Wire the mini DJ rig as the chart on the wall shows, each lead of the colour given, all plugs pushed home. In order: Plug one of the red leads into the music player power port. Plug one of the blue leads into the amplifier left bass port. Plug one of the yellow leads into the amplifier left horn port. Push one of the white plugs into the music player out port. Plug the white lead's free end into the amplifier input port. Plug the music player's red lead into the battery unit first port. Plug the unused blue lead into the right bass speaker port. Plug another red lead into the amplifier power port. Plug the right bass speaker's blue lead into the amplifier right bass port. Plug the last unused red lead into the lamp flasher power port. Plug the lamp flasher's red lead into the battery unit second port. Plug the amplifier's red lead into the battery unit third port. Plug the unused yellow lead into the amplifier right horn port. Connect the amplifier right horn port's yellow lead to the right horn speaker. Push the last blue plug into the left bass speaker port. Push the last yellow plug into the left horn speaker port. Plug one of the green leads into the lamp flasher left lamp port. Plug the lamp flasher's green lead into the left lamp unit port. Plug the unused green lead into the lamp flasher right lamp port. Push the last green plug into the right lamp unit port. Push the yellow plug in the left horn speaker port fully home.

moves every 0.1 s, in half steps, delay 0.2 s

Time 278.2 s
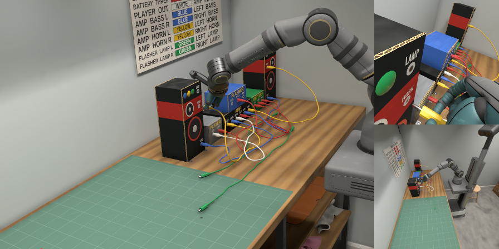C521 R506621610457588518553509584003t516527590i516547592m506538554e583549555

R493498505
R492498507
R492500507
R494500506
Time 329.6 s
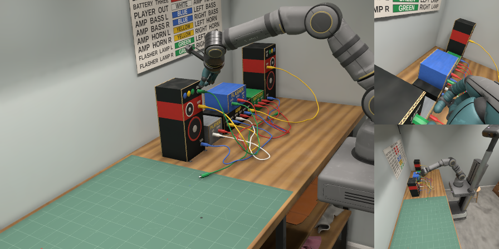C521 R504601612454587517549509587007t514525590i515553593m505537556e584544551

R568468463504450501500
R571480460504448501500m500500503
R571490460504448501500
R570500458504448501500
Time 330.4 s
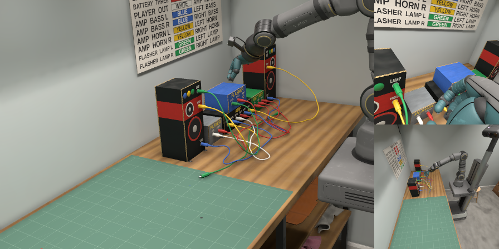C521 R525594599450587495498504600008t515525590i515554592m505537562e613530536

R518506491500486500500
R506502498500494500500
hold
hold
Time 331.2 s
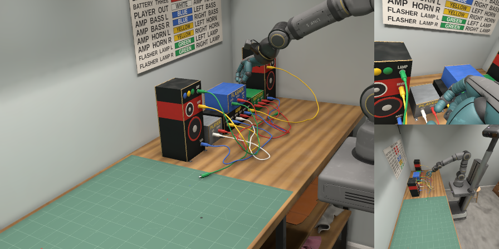C521 R531596596451586489483503598008t515525590i515554592m505537562e620529532

B500545501
R495500493 B500554501
B500557500
B499555500
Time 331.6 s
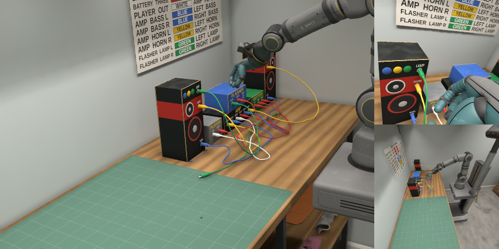C521 R523596584451586489483503598008t515525590i515554592m505537562e613529522

B499547500
B500534500
B500518500
hold
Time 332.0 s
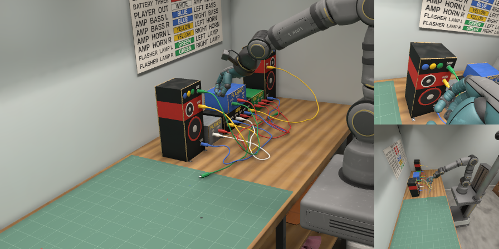C521 R511596565451586489483503598008t515525590i515554592m505537562e602529503

hold
hold
hold
hold
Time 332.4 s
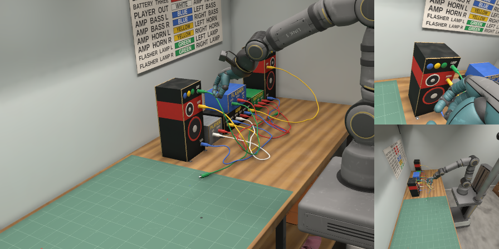C521 R510596564451586489483503598008t515525590i515554592m505537562e599529499

hold
R500514506504496505500t500499500i500501499
R499528509508492512500t499498500i499502499
R497550516514486521500
R497564520520480527500
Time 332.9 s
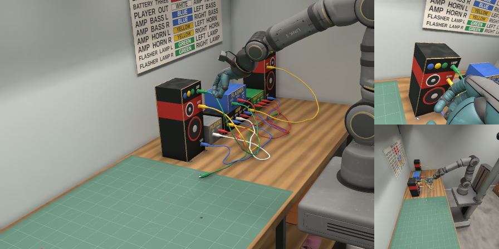C521 R510596563450586489482502598008t515525590i515554592m505537562e599529499

R495574523523476530500
R495578523526474531500
R495580523525472529500
R495580523526470527500e417526572
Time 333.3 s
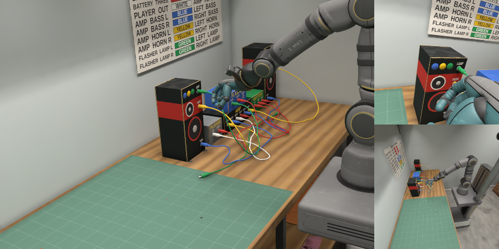C521 R509605566441580492474490596010t514523590i514556591m505537562e596530503

R496580525527468522500
R495580521527464516500
R493580522522460507500
R492578524516458497500e446554581
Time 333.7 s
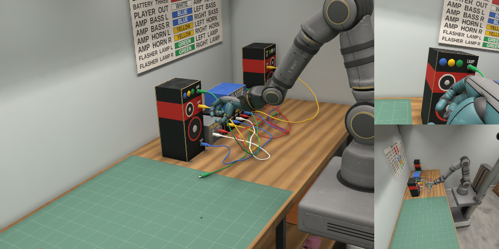C521 R508617570431572492462473588010t514523590i514556591m505537562e585533514

R489578523507460485500
R489578523500462477500
R488578521492464471500
R488578519488468466500
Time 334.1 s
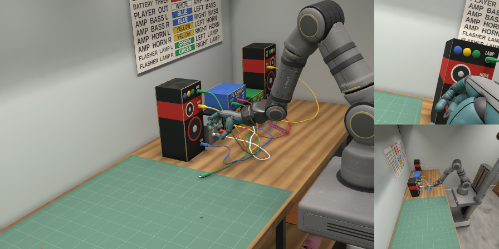C521 R507630573433573485444464574010t514523590i514556591m505537562e574541526

R486578515485470465500
R484576510484474466500
R484566503485478469500
R484552497487482475500
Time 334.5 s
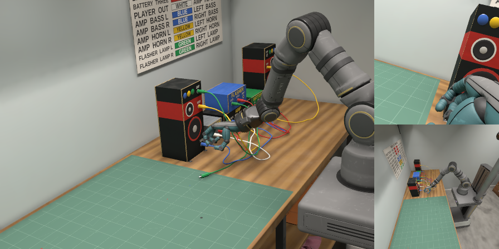C521 R505643575451581469426479563010t514523590i514556591m505537562e569549534

R490534495492488484500
hold
hold
hold
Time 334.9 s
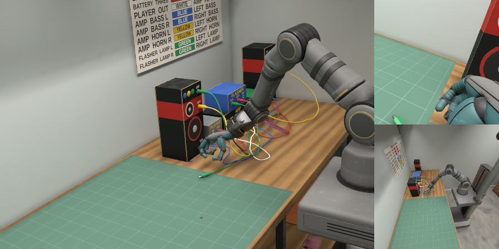C521 R503652575467585458417495555010t514523590i514556591m505537562e564556537

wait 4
R499498498
hold
hold
R500500500
hold
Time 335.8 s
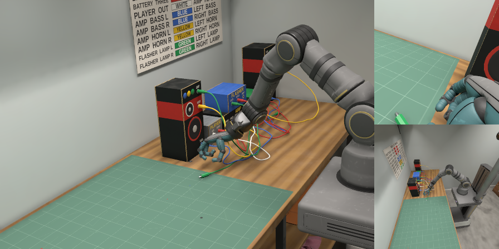C521 R503653575469585458416496555010t514523590i514556591m505537562e564556538

hold
R501506491498512501500
R500512483498526501500
R500520475500536500500
R499522473500542500500
R495524474500542500500
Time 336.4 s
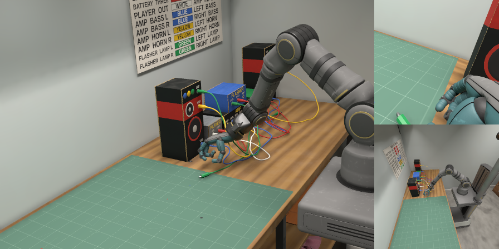C521 R503654574466585459419496559010t514523590i514556591m505537562e564555537

R493526475499542498500
R493528479499538498500
R491530482499534498500
R491528486
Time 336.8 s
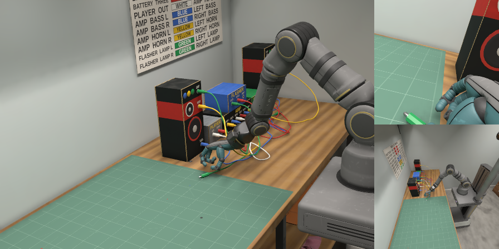C521 R502658570458584467434496575010t514523590i514556591m505537562e563553533

R492524490502512499500
R494516494
hold
R499506498500502500500
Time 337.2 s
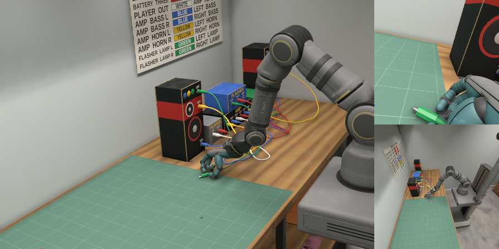C521 R500662567454585473446497584010t514523590i514556591m505537562e558555530

Rt500499501
R498504501
R498504501t500501501i500498500
Rt500504501i500495500
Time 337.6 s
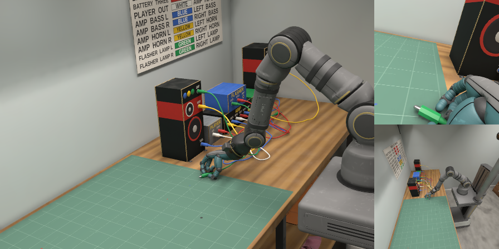C521 R500663567454585475447496585010t514524589i514556591m505537562e557555529

hold
Ri501495500
Ri501495500
Ri500495500
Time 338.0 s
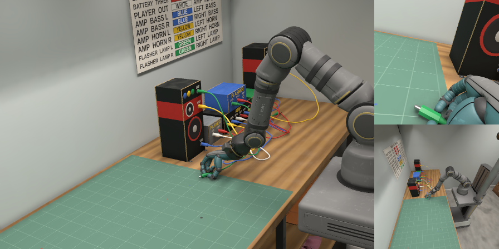C521 R500663567454585475447497585006t515526590i515552592m505537562e557555529

Rt499497501i500499500
Rt499501499i500498498m500500499
Rt500504498i501496497m500500497
Rt500506498i501494497
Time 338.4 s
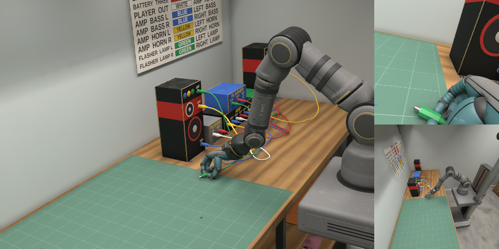C521 R500663567454585475447496585003t515527590i515549592m505537562e557556529

Rm500500497
Rt500507498i501494497m500500497
Ri501494497
R501498502m500500497
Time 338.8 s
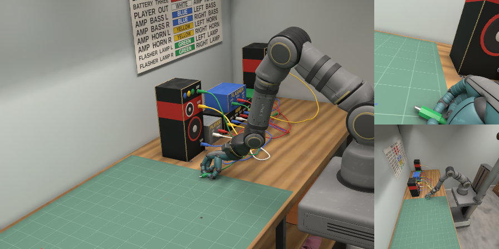C521 R500663567454585475447497585002t515527589i515548591m505537559e557556529

R501490502i501493497
R503480503
R503466503t500504499i501495498m500500498
R506454504t500502500i500497499
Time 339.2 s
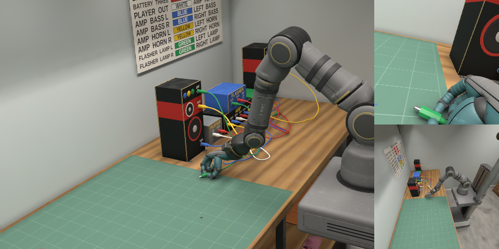C521 R500663567454585475447497585002t515528589i515548591m505537556e557555529

R506446504m500501499
R506446504
R506452504
R503466503
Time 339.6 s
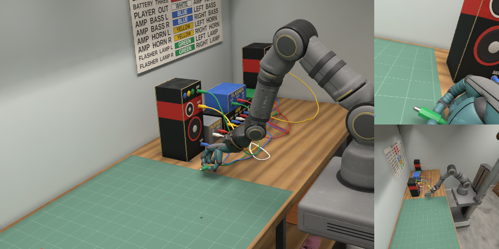C521 R501655568454585475447496585003t515527590i515548592m505537554e561551527

hold
R501492502
hold
hold
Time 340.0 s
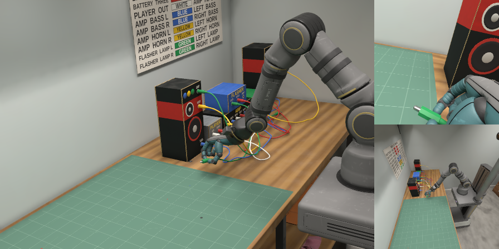C521 R501650568454585475447496585003t515527590i515548592m505538554e564547526

hold
R496492489499498498500
R493482473501498496500
R485468452502498493500
R481458435503498490500
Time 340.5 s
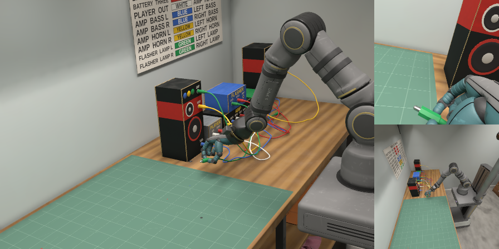C521 R501650567454585474447497585003t515527590i515548592m505538554e565547526

R475446418502496489500
R473438406504496486500
R470432398504496486500
R468430392503496484500
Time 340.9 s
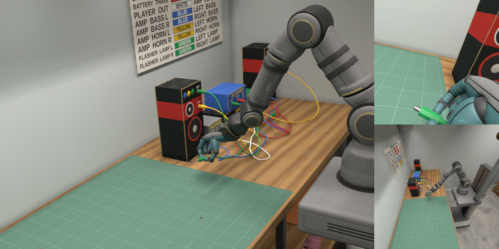C521 R498643557459588475446498584003t515527590i515548592m505538554e567542518

R468430391503494484500t501504498
R468430391503494484500
R468428391503494484500e541480449
R468426391503496484500e541484466
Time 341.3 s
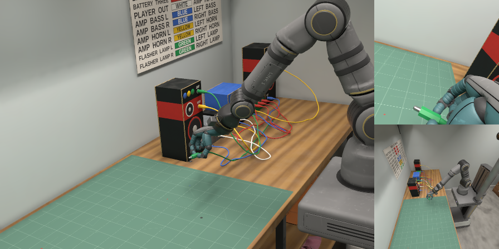C521 R493632540467591476444501583003t515527590i515548592m505538554e574535506

R468426392505496485500
R469426394505494485500
R469426394504494486500i501496498
R469426394501492485500i501497498
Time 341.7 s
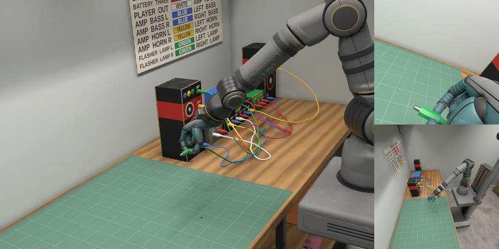C521 R489621523475594477442504581003t515527590i515548592m505538554e580533499

R469426394500490487500
R470424396497488492500t501503499
R470424398496488499500
R473422399494488506500i500497499
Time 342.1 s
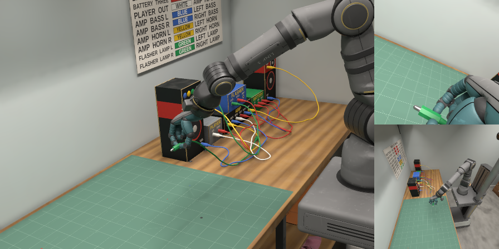C521 R484609506483596478439508579003t515527590i516548592m505538554e582532497

R473422399493490511500
R473420399492492513500
R473420401492494513500
R474418403493494515500
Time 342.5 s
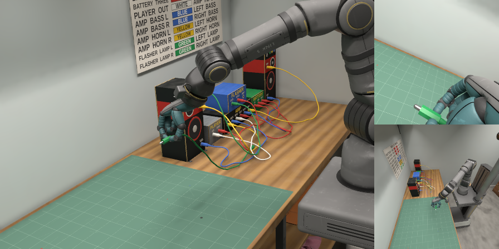C521 R479597490482595474434508575003t515527590i515548592m505538554e582532495

R475416405495494515500t501504499i501496498
R475412407495494515500
R476410409495494515500
R476406415495496515500t501505498i501495497m500500499
